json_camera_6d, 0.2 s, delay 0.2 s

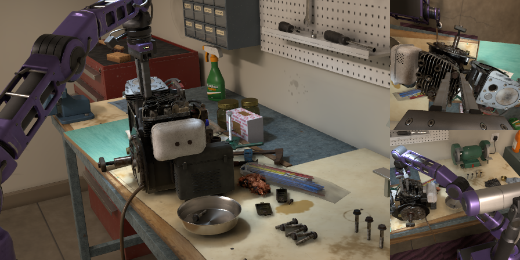R -133 -105 1582, 9 92 37, -47 -29 83, 21. Camera 663, -7 -94 -32
{"arm": {"position": [-0.133, -0.105, 1.582], "rotation": [-0.876, 0.250, -0.412, -0.474, -0.292, 0.830], "gripper": 0.021}}

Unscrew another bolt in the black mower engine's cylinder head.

{"arm": {"position": [-0.133, -0.104, 1.582], "rotation": [-0.897, -0.095, 0.432, 0.435, -0.373, 0.820], "gripper": 0.021}}
